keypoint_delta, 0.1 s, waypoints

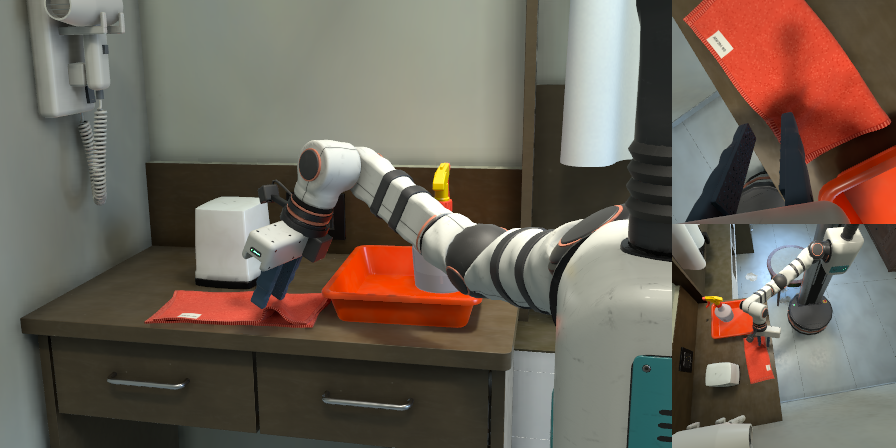R -95 368 1141, -38 90 21, 51 2 86, 34. Camera 1204, -1 23 97, 100 3 0

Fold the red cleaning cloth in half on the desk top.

R474437493475482537500480538
